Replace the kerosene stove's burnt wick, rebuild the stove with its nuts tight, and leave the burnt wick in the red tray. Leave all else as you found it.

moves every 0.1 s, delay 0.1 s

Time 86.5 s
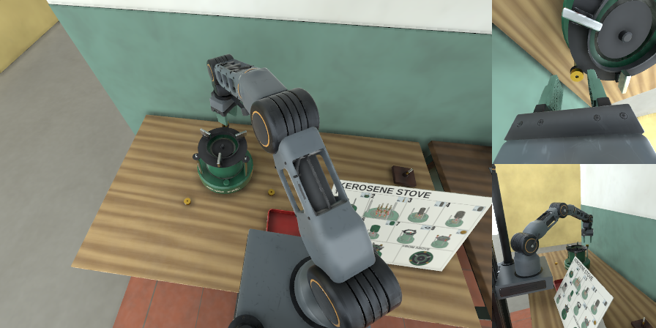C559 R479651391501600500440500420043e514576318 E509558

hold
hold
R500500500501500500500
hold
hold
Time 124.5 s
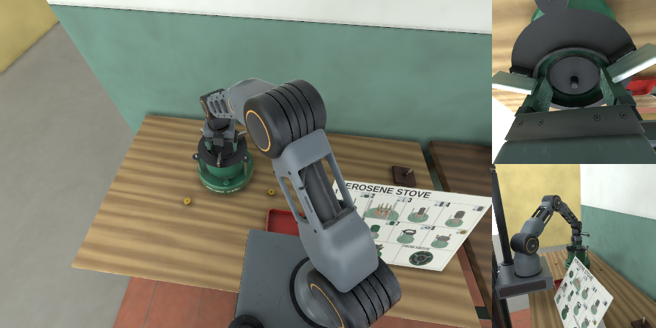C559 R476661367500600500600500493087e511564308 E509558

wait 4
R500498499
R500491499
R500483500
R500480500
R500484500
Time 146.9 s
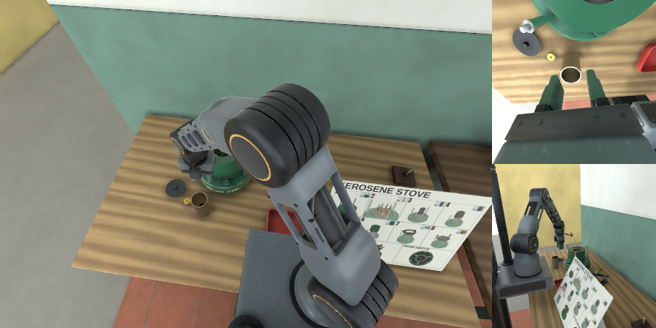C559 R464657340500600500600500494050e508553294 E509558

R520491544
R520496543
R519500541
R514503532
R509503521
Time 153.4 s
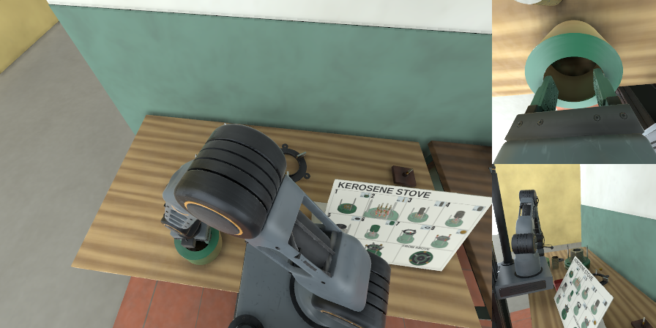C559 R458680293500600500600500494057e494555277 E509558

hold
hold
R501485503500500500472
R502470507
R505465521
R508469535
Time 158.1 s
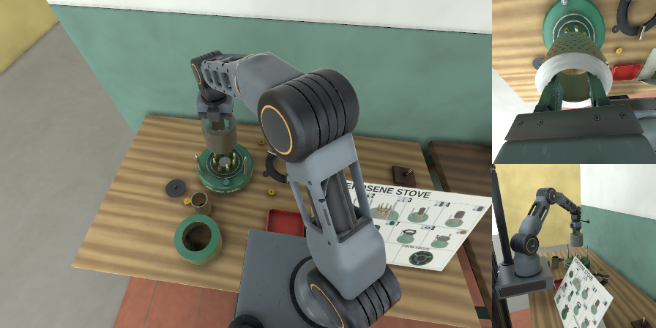C559 R475633367500600500600500494043e516553300 E509558

hold
hold
R503497484500502500500
R506496467500504500500
R508500455500505500500
R509507450500506500500
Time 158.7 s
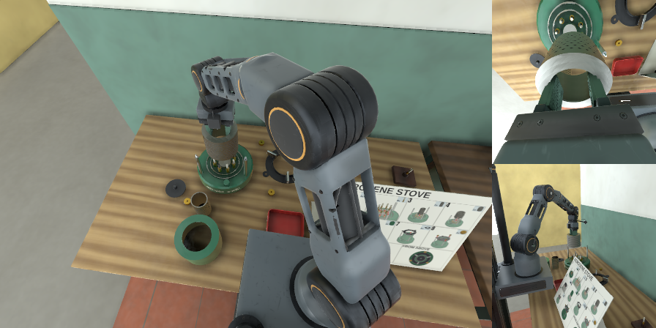C559 R477633358500600500599500490043e518549295 E509558

R509516451500506500500
R509523452500506500500
R508531457499506500500
R507536462499506500500
R506541468500506500500
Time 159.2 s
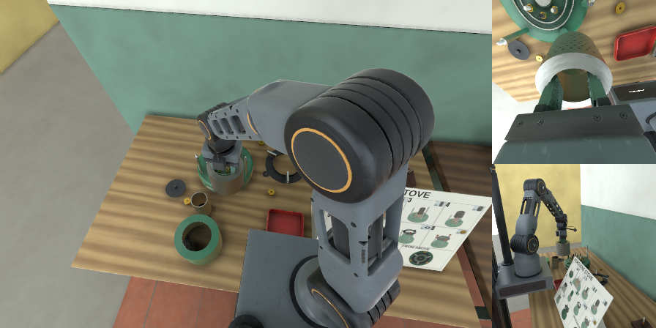C559 R482648330500600500597500477043e521541282 E509558

R505545473500506500500
R504549480499506500500
R503551485499505500500
R502548491500504500500
R501542495
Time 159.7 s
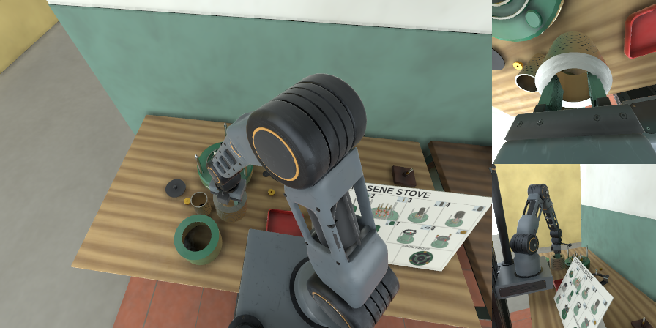C559 R484675320500600500594500467043e510550291 E509558

R501530498500501500500
R501517499
R500507500
hold
hold
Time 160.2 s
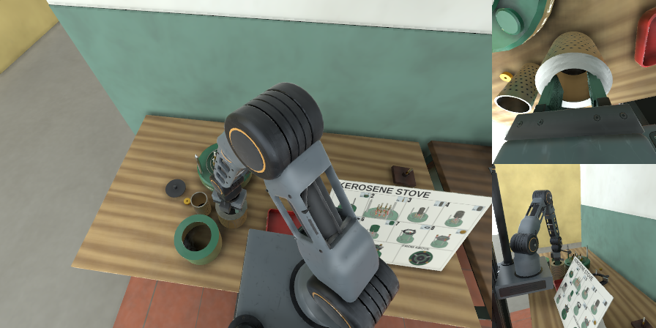C559 R484684320500600500594500466043e506556296 E509558

R500502500500500500490
R500502500500500500490
R500502500500500500490
hold
R499502500500500500490
hold
R500499500
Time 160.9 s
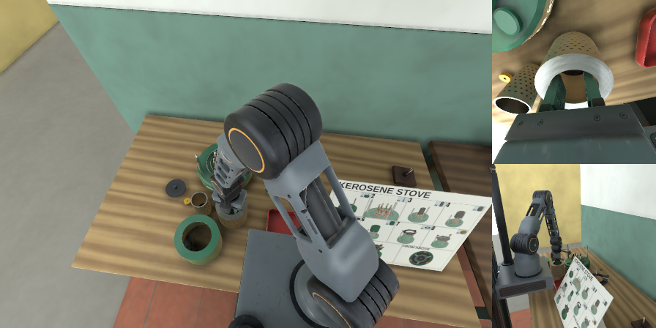C559 R484684319500600500594500466033e506556296 E509558

hold
hold
hold
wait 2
R500485501500500500526
R500470503
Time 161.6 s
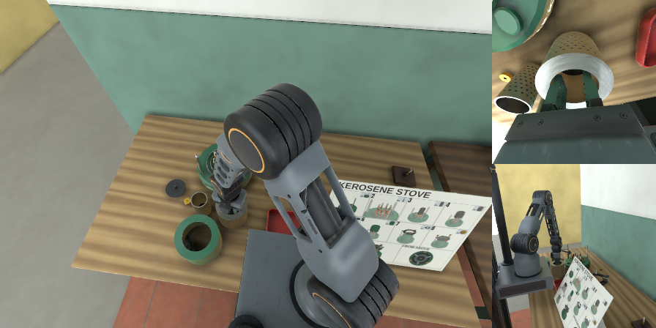C559 R484683319500600500594499466030e506556296 E509558

R498463511500497500500
R495463521500494500500
R491470533500493500500
R489478541500492500500
R487485547500491500500
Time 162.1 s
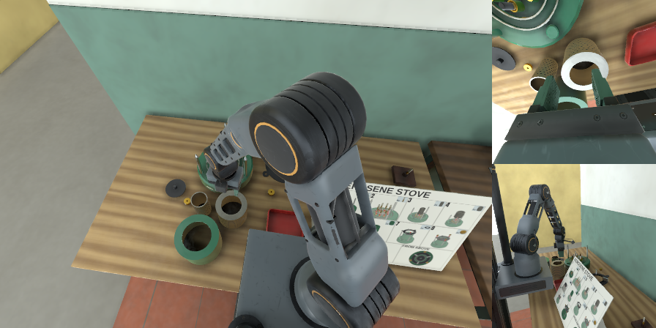C559 R481665331500600500597500475056e513548291 E509558

R487490548500491500500
R487495548500491500500
R488497546500492500500
R491499535500494500500
R494500523501496500500
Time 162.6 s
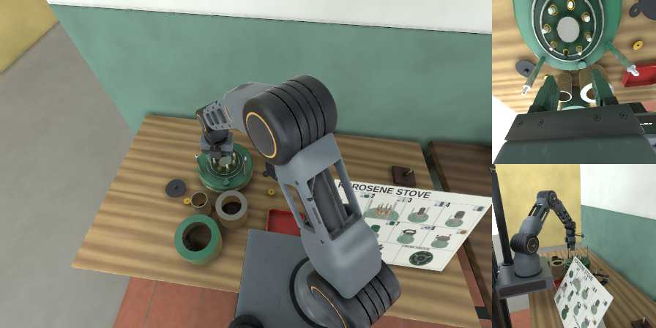C559 R474661356500600499600500491056e511557301 E509558

R497501511
hold
R500500500
hold
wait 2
R499504499500490500461
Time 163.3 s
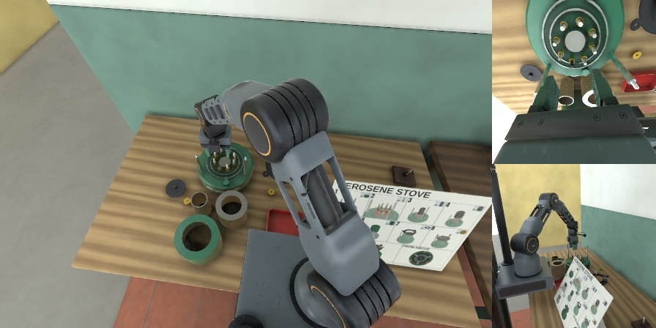C559 R473661360500600500600500493056e510560305 E509558

R497508498499480500500
R497509497499477500500
R497509496500477501500
R498509496500479501500
R498509497500482500500
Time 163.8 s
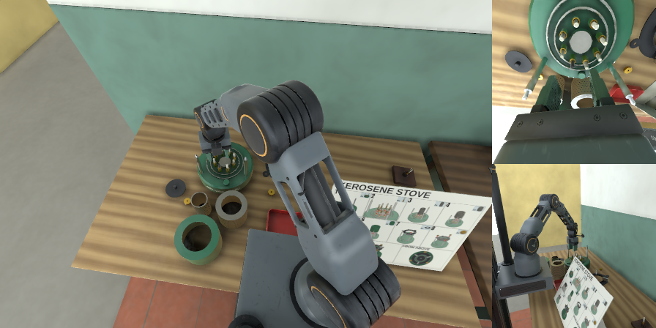C559 R472665359500600500597500526045e509562305 E509558

R498510499500489500500
R499510499500495500500
R500510500
R501510500
R500510500
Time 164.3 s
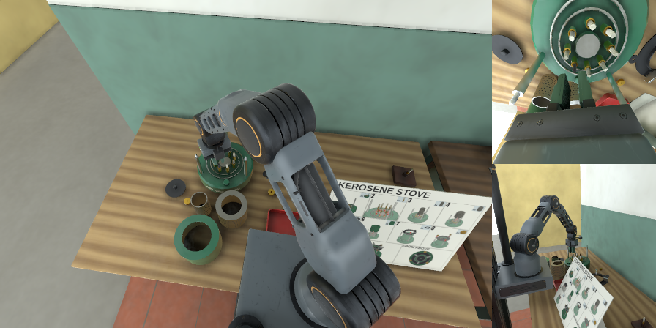C559 R471670358500600500590500544017e507565307 E509558

R500511500
R500512500
R501512500
R501513500
R500514500
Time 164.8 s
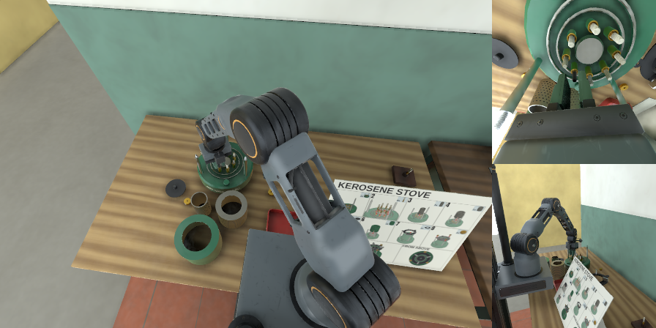C559 R471677358500600500590500543017e506569309 E509558

R500509500
R500503499500500500483
hold
hold
hold
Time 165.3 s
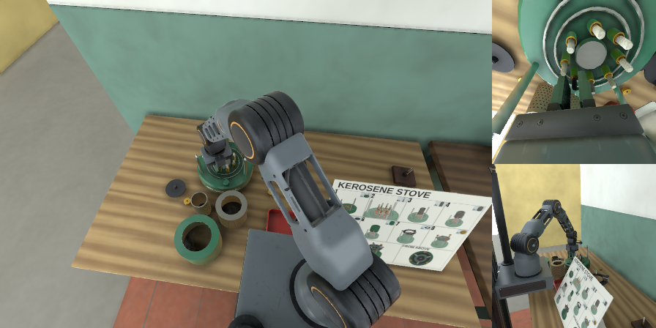C559 R471680358500600500590500543017e505571310 E509558

hold
hold
hold
hold
R500492500
